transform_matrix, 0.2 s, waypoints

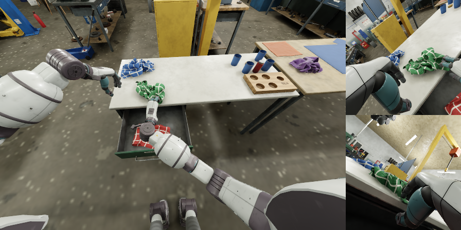R 694 68 794, 69 -19 -70, 68 -18 71, 45, tips 21 26 153, 30 91 155, 6 91 155. L 697 283 973, 0 1 -100, -94 34 0, 51, tips 21 -22 153, 30 -93 155, 6 -93 154. Base. Camera 179 -6 1444, 55 -5 -84, -9 -100 0
right matrix: 0.258 0.679 0.687 0.694 0.966 -0.178 -0.187 0.068 -0.005 0.712 -0.702 0.794; gripper: 0.045; thumb: 0.021 0.026 0.153; index: 0.030 0.091 0.155; middle: 0.006 0.091 0.155
left matrix: -0.340 -0.941 0.004 0.697 -0.941 0.340 0.005 0.283 -0.007 -0.002 -1.000 0.973; gripper: 0.051; thumb: 0.021 -0.022 0.153; index: 0.030 -0.093 0.155; middle: 0.006 -0.093 0.154
base: 0.000 0.000 0.000

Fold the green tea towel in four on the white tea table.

right matrix: 0.258 0.681 0.686 0.694 0.966 -0.179 -0.187 0.068 -0.005 0.711 -0.704 0.792; thumb: 0.021 0.025 0.153
left index: 0.030 -0.094 0.155; middle: 0.006 -0.094 0.154
